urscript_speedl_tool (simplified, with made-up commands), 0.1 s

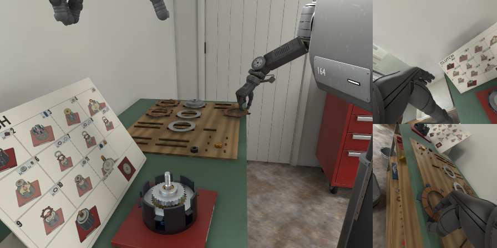R 256 383 1088, 3 100 1, -88 3 -47, 12, tips 12 23 104, 13 57 105, 5 38 53, -8 34 48, -18 34 43. L -76 -10 301, 0 100 0, 100 0 5, 81, tips 13 10 103, 18 -89 104, 3 -90 105, -11 -90 102, -24 -88 86. Base. Camera 410, -1 38 92, 100 3 0

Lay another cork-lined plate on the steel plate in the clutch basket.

right: speedl(in_tool([-0.074, 0.131, -0.104, 0.00, 0.00, 0.00]), a=5)
right: rq_move(255)
right: set_thumb([0.000, 0.000, 0.000])
right: set_index([0.000, 0.000, 0.000])
right: set_middle([0.000, 0.000, 0.000])
right: set_ring([-0.009, 0.013, -0.012])
right: set_little([-0.002, 0.009, -0.008])
left: speedl(in_tool([0.000, 0.000, 0.000, 0.00, 0.00, 0.00]), a=5)
left: rq_move(0)
left: set_thumb([0.000, 0.000, 0.000])
left: set_index([0.000, 0.000, 0.000])
left: set_middle([0.000, 0.000, 0.000])
left: set_ring([0.000, 0.000, 0.000])
left: set_little([0.000, 0.000, 0.000])
set_base([0.000, 0.000, 0.00])
